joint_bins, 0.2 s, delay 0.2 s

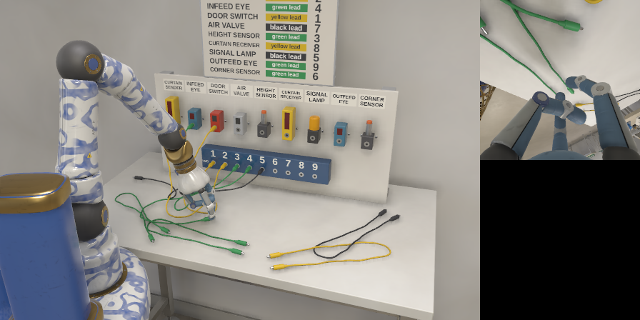R joints 1 9 -36 136 -21 27 69, 309 -256 77, 1 -32 -95, 3 -95 32, 29, tips 0 29 102, 17 9 146, -16 10 146. Torso joints 510. Base. Camera -887 -382 781, 91 2 -41, 1 -100 -2

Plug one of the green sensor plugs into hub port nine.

166 141 134 112 163 143 93 51 128 128 128 128 128 128 128 128 128 128 128 128 128
